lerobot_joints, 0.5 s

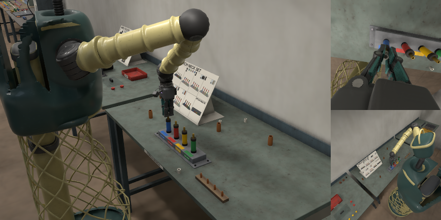R joints 114 35 43 134 81 53 -89, 496 -118 152, 0 0 -100, 5 -100 0, 12. Torso joints 827. Base. Camera -44 -1700 957, 29 86 -43, 94 -34 -5
{"j1.pos": 113.6, "j2.pos": 34.9, "j3.pos": 42.7, "j4.pos": 133.7, "j5.pos": 81.4, "j6.pos": 53.3, "j7.pos": -89.1, "grip.pos": 10, "t1.pos": 827.3, "forward.pos": 0.0, "left.pos": 0.0, "turn_left.pos": 0.0}

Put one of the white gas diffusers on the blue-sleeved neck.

{"j1.pos": 112.4, "j2.pos": 34.5, "j3.pos": 42.1, "j4.pos": 133.2, "j5.pos": 79.9, "j6.pos": 52.7, "j7.pos": -88.4, "grip.pos": 7, "t1.pos": 827.3, "forward.pos": 0.0, "left.pos": 0.0, "turn_left.pos": 0.0}
